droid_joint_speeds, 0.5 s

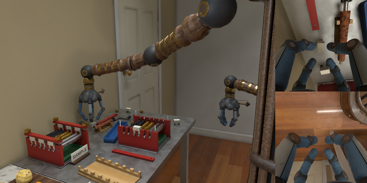R joints -50 -24 51 117 18 -100 -66, 421 -358 725, 0 -1 -100, 32 95 -1, 31, tips 0 -25 178, 26 0 179, 0 26 178, -26 0 179. L joints -11 65 83 50 -67 -80 23, 823 436 833, -1 0 -100, -44 -90 1, 47, tips 0 34 179, 34 0 179, 0 -33 179, -34 0 179. Torso joints 414. Base. Camera -462 944 1309, 81 -54 -23, -56 -83 -3

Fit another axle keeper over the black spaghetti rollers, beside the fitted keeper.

[0.00, 0.00, 0.00, 0.00, 0.00, 0.00, 0.00, 0.84, 0.000, 0.000, 0.000, 0.000, 0.000, 0.000, 0.000, 0.000, 0.000, 0.000, 0.000, 0.000, 0.02, -0.04, -0.01, -0.06, 0.03, 0.06, 0.01, 0.76, 0.000, 0.000, 0.000, 0.000, 0.000, 0.000, 0.000, 0.000, 0.000, 0.000, 0.000, 0.000, 0.000, 0.000, 0.000, 0.000]
